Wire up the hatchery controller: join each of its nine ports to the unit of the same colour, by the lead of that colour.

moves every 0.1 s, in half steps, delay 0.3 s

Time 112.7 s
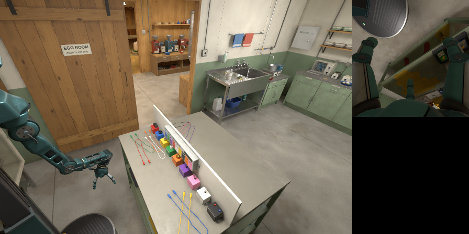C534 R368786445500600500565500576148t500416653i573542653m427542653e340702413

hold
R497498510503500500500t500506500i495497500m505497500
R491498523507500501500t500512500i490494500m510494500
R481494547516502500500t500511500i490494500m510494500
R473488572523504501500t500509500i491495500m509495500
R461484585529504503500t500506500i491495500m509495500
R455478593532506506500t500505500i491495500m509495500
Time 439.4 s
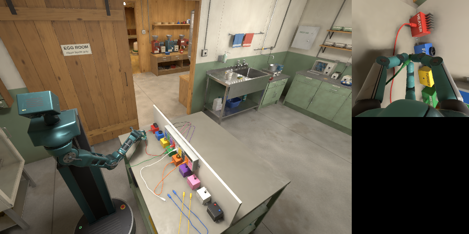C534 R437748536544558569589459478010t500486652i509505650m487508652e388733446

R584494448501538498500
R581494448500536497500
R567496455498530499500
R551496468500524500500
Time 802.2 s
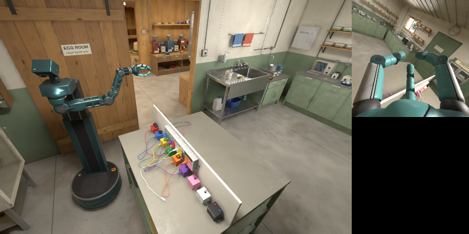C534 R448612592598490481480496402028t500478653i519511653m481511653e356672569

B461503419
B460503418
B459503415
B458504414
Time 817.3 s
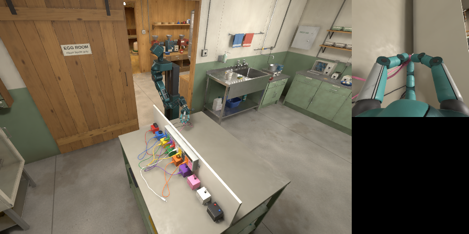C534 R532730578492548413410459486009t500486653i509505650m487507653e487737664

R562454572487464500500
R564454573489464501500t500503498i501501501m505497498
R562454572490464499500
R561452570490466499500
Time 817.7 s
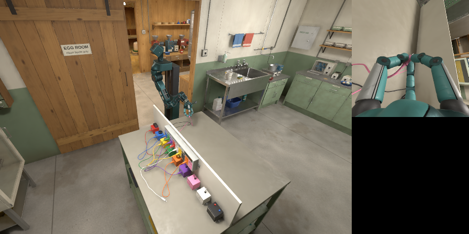C534 R546720594516541410416458466009t500487653i509505650m487507653e489738669

R555446562488468498500
R547436556485470495500
R530422539484476491500
R516408524483484486500
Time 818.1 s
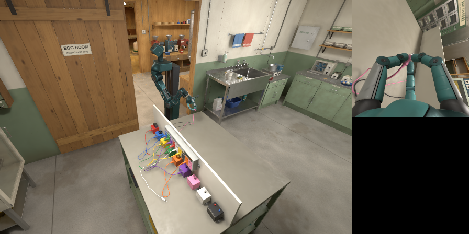C534 R560709609539533414427454449010t500486652i509505651m487507653e495736672

R507396514483488483500
R503392508482488482500
R502390507482490482500
R502390507482490482500
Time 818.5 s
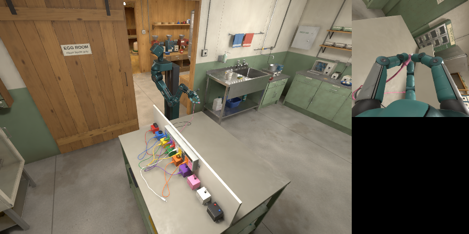C534 R566692617554520418431453444010t500486652i509505651m487507653e501731669

R501388508479490482500
R499390507479490482500
R502390507482490482500
R502390507482488482500
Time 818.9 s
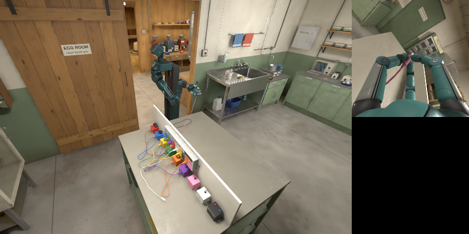C534 R567671618561504421430455445010t500486652i510505651m487507653e505724664

R502390507480488480500
R502390507480490480500
R500390506482490482500
R501390508482490482500
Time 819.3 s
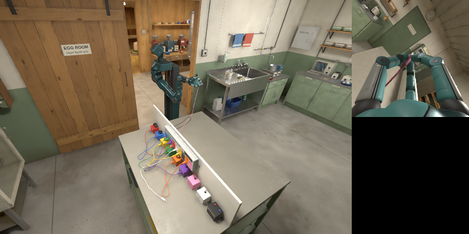C534 R567647620566484426428457445010t500486652i510505651m487507653e511714657

R502390507480490480500
R502390507480490480500
R502390507480490483500
R502390507480488483500
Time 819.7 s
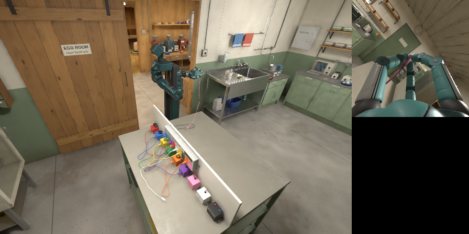C534 R568620622567463436426460446010t500486652i510505651m487507653e515698649

R502390507480488480500
R500398506482490482500
R499436504489494488500
R500478503495498496500t500504498i499499499m506496497
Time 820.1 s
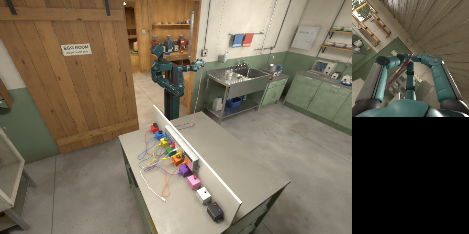C534 R568595624566446448426462445010t500486652i510506651m487507653e516684644

Rt500505498
hold
hold
hold
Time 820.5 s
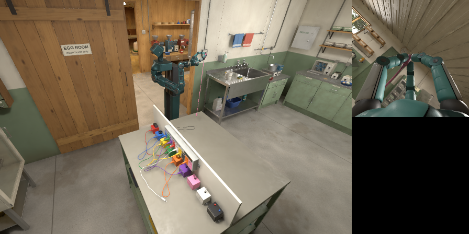C534 R568584625564438454425463445010t500486652i509505650m487507653e516679643

hold
R499502502
hold
hold
